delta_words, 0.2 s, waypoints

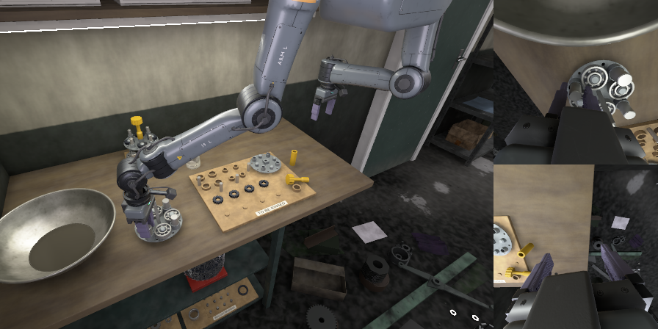R 360 517 1098, 0 100 0, 77 0 64, 94. L -275 643 527, 0 100 0, 1 0 100, 32. Base. Camera 1519, 2 60 80, 100 -4 0

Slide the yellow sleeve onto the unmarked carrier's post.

L up 30 B500500500
